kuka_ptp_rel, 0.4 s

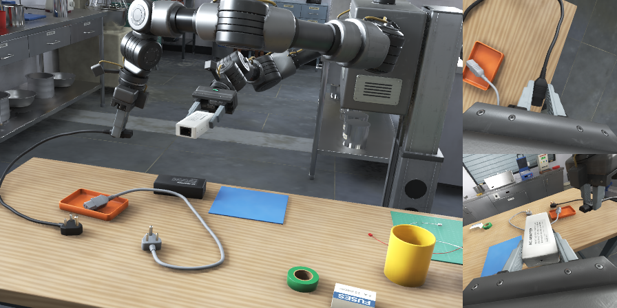R joints 58 -12 -68 79 -33 -22 -120, 481 328 147, 17 92 -36, 98 -19 -2, 55. L joints 102 41 -107 71 -72 3 -54, 666 419 127, 26 2 -96, 10 -100 0, 24. Torso joints 727. Camera 197 1571 555, 15 -92 -36, -98 -18 7

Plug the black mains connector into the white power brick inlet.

R: PTP_REL {A1 -3.27, A2 -0.87, A3 -2.85, A4 3.83, A5 13.39, A6 -17.94, A7 -1.35}
R: GRIP(44.8)
L: PTP_REL {A1 2.89, A2 -6.02, A3 -5.83, A4 -5.32, A5 -1.09, A6 2.23, A7 16.01}
L: GRIP(0.0)
